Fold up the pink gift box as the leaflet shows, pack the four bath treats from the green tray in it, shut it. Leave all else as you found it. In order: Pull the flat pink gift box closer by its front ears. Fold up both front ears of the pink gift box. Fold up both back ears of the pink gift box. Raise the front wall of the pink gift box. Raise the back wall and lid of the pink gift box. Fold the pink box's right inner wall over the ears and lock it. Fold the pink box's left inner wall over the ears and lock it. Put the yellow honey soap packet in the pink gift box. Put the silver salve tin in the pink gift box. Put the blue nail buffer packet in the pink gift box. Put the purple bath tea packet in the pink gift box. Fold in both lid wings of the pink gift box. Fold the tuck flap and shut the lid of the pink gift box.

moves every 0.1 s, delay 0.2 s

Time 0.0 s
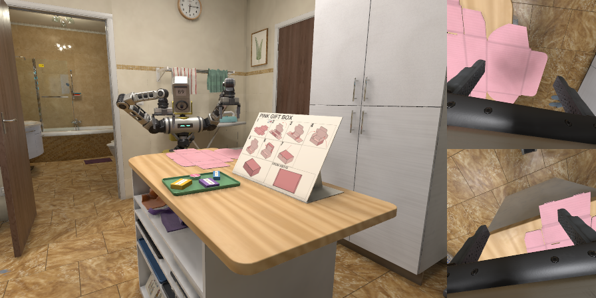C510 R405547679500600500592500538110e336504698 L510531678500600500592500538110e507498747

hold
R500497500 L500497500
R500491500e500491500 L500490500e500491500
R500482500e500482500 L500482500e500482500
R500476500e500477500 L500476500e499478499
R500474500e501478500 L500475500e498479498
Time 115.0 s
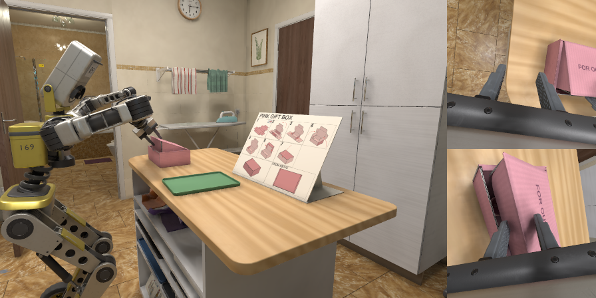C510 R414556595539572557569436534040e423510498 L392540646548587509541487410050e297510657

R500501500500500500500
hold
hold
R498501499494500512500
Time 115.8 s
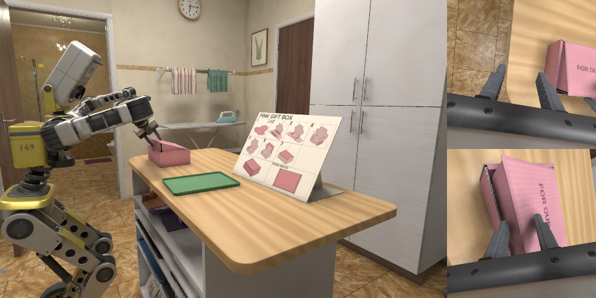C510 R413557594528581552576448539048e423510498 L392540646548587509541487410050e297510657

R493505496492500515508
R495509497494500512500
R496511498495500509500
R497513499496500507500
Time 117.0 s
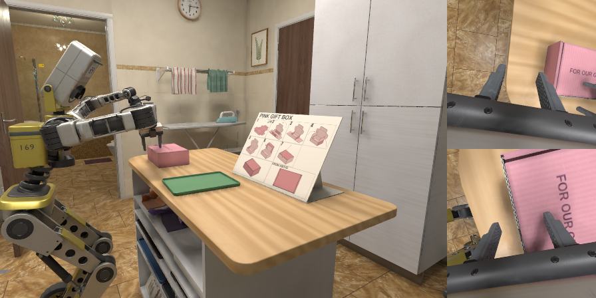C510 R408564592494594535589489545068e425518502 L392540646548587509541487410050e297510657

R500491500
R501480499
R504463496500501500503e495478497
R509454491500503500503e495476492
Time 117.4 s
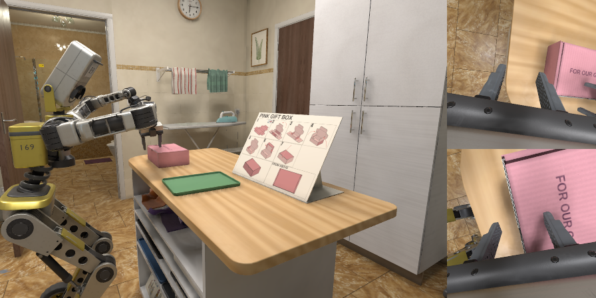C510 R408562592493594535589490545068e425518502 L392540646548587509541487410050e297510657

R520461477500507500500
R531477464499511500500
R537487457499512501500
R538489456499512501500
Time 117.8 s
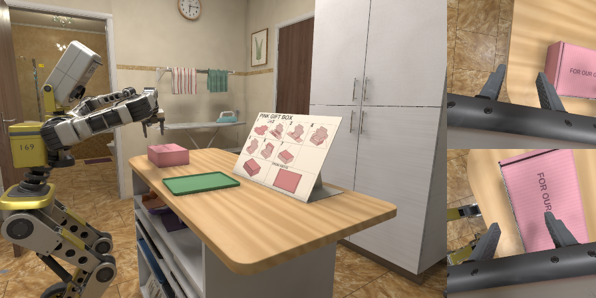C510 R414546585496594535592490538071e423510498 L392540646548587509541487410050e297510657

R538490456499513501500
R537491456499513500500
R537491456499513500500
R536491458498512500500e494499472
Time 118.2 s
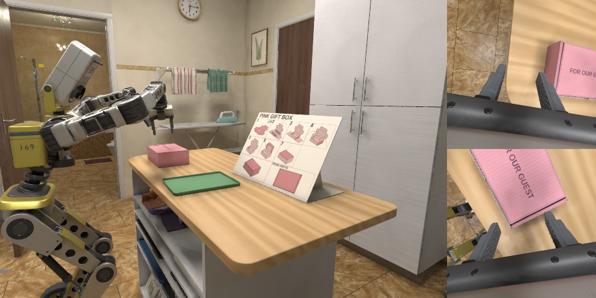C510 R431541566501594534598492520071e424510480 L392540646548587509541487410050e297510657

R527493468499509500500e495498481
R516496481499505500500e497499489 L500500500
R507498492499502500500
hold
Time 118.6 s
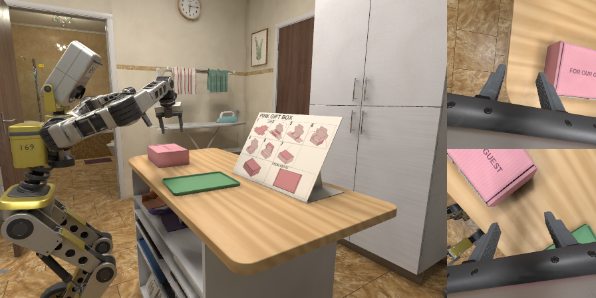C510 R444537550506594533600492505071e422511468 L392540646548587509541487410050e297510657

hold
hold
hold
hold
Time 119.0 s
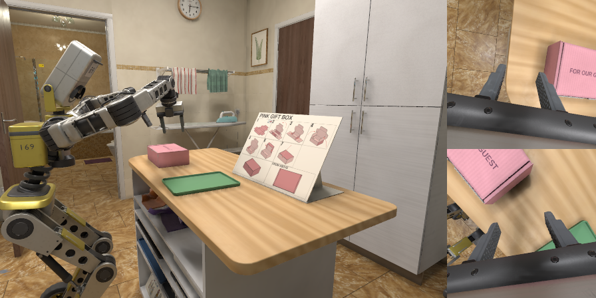C510 R445537549506595532600492504071e421510467 L392540646548587509541487410050e297510657

hold
hold
hold
hold
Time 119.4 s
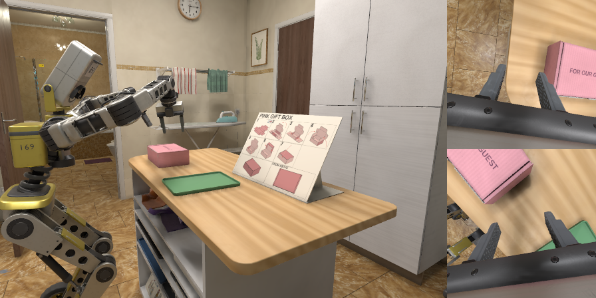C510 R445537549506595532600492504071e422510467 L392540646548587509541487410050e297510657

done
